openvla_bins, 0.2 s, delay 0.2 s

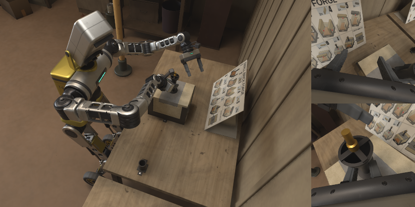R 108 -114 1334, 59 -2 81, 65 60 -46, 26. L 231 -182 1333, 34 94 9, -88 35 -32, 77. Base. Camera 1193, 3 -63 -78

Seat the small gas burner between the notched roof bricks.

127 129 127 128 128 128 120 128 128 128 128 128 128 178 128 128 128
